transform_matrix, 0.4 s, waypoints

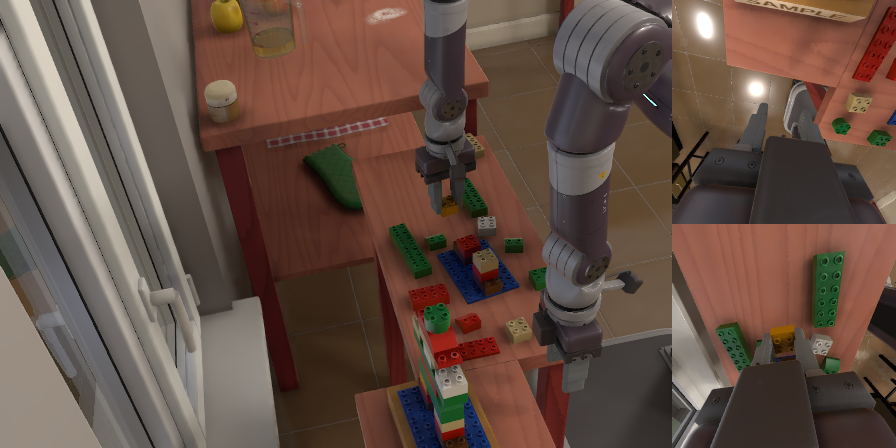R 399 -131 816, 0 0 -100, -98 -18 0, 30. L 340 296 842, 0 0 -100, 3 -100 0, 45. Base. Camera 656 958 1759, -3 -75 -65, -98 15 -12
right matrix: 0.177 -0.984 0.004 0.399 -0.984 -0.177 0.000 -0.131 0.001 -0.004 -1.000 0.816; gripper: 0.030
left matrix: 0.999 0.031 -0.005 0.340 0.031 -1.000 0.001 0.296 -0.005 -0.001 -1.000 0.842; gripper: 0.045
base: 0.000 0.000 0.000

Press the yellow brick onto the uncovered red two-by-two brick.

right matrix: 0.177 -0.984 -0.002 0.389 -0.984 -0.177 -0.001 -0.050 0.000 0.002 -1.000 0.842; gripper: 0.000
left matrix: 0.999 0.031 -0.005 0.340 0.031 -1.000 -0.001 0.297 -0.005 0.000 -1.000 0.842
